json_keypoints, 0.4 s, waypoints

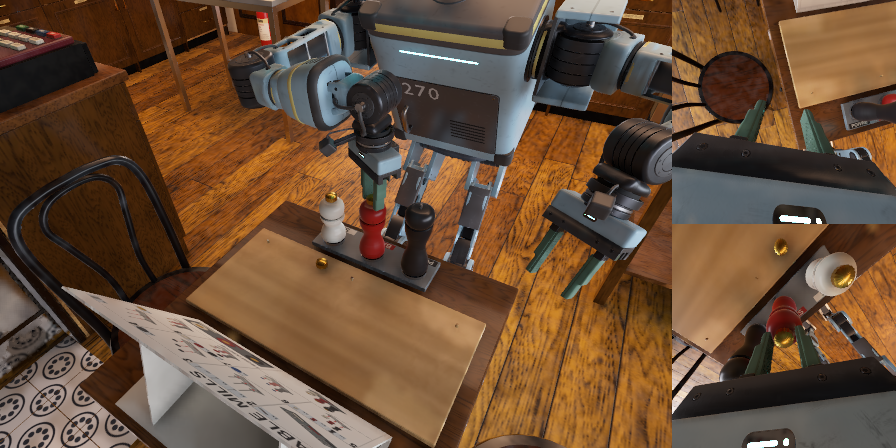R 445 1 928, 0 0 -100, -51 -86 0, 31. L 503 337 946, 43 -21 -88, -43 -90 0, 50. Base. Camera 1007 301 1430, -61 -43 -66, -54 84 -5
{"right": {"points": [444.3, 0.9, 1048.3, 457.6, 23.4, 928.4, 431.4, -20.8, 928.2]}, "left": {"points": [451.5, 361.8, 1051.1, 488.1, 305.1, 945.8, 518.7, 368.4, 945.8]}, "base": [0.0, 0.0, 0.000]}

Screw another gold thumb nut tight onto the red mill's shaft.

{"right": {"points": [443.5, 0.5, 1048.5, 435.3, 25.3, 928.6, 453.4, -22.8, 928.4]}, "left": {"points": [451.5, 361.8, 1051.1, 488.1, 305.1, 945.8, 518.6, 368.3, 945.8]}, "base": [0.2, 0.1, 0.000]}
